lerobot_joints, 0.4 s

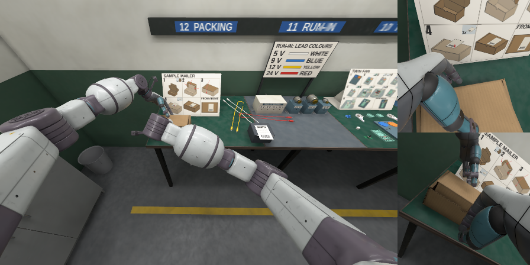R joints 69 8 -64 103 7 -98 65, 680 169 101, 9 0 -100, 100 -2 9, 0, tips 20 49 152, 25 66 155, 9 55 85. L joints 96 33 -78 53 103 -69 32, 884 193 107, -47 -56 -68, -83 2 56, 64, tips 21 0 153, 21 -115 155, 8 -54 93. Torso joints 482. Base. Head 0 46. Camera 195 0 647, 70 0 -72, 0 -100 0
{"right_j1.pos": 68.8, "right_j2.pos": 8.1, "right_j3.pos": -63.8, "right_j4.pos": 102.7, "right_j5.pos": 7.1, "right_j6.pos": -97.8, "right_j7.pos": 65.3, "right_grip.pos": 0, "right_thumb_x.pos": 20.4, "right_thumb_y.pos": 49.5, "right_thumb_z.pos": 152.2, "right_index_x.pos": 25.4, "right_index_y.pos": 66.0, "right_index_z.pos": 155.0, "right_middle_x.pos": 9.1, "right_middle_y.pos": 54.5, "right_middle_z.pos": 85.3, "left_j1.pos": 95.5, "left_j2.pos": 33.5, "left_j3.pos": -78.2, "left_j4.pos": 53.1, "left_j5.pos": 102.6, "left_j6.pos": -68.6, "left_j7.pos": 32.3, "left_grip.pos": 54, "left_thumb_x.pos": 21.3, "left_thumb_y.pos": 0.0, "left_thumb_z.pos": 153.4, "left_index_x.pos": 21.2, "left_index_y.pos": -115.3, "left_index_z.pos": 154.7, "left_middle_x.pos": 8.1, "left_middle_y.pos": -54.0, "left_middle_z.pos": 93.0, "t1.pos": 482.3, "forward.pos": 0.0, "left.pos": 0.0, "turn_left.pos": 0.0, "pan.pos": 0.1, "tilt.pos": 46.0}

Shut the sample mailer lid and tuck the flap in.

{"right_j1.pos": 68.9, "right_j2.pos": 6.2, "right_j3.pos": -65.2, "right_j4.pos": 95.4, "right_j5.pos": 6.0, "right_j6.pos": -92.1, "right_j7.pos": 66.0, "right_grip.pos": 0, "right_thumb_x.pos": 21.7, "right_thumb_y.pos": 51.2, "right_thumb_z.pos": 151.4, "right_index_x.pos": 25.8, "right_index_y.pos": 63.5, "right_index_z.pos": 154.8, "right_middle_x.pos": 9.1, "right_middle_y.pos": 55.1, "right_middle_z.pos": 84.9, "left_j1.pos": 97.2, "left_j2.pos": 28.1, "left_j3.pos": -78.4, "left_j4.pos": 42.5, "left_j5.pos": 104.7, "left_j6.pos": -77.0, "left_j7.pos": 30.1, "left_grip.pos": 54, "left_thumb_x.pos": 21.5, "left_thumb_y.pos": 0.0, "left_thumb_z.pos": 153.3, "left_index_x.pos": 21.1, "left_index_y.pos": -115.4, "left_index_z.pos": 154.7, "left_middle_x.pos": 8.1, "left_middle_y.pos": -54.0, "left_middle_z.pos": 92.9, "t1.pos": 481.8, "forward.pos": 0.0, "left.pos": 0.0, "turn_left.pos": 0.0, "pan.pos": 0.1, "tilt.pos": 46.0}
